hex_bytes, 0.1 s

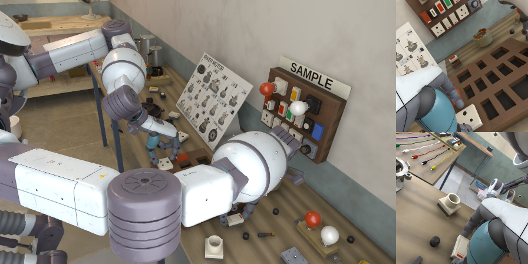R 133 658 571, 0 100 1, -94 0 -33, 26, tips 21 26 153, 22 91 155, 9 54 93. L -92 610 781, 0 100 0, -90 0 -44, 21, tips 21 -29 153, 23 -87 155, 9 -54 93. Camera 686, 2 54 84, 100 -4 0

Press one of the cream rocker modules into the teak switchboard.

800800800800800800EB680783E7F08077C97F38007FA7ED7FD8017F9800800800D42800800800800800800800800800
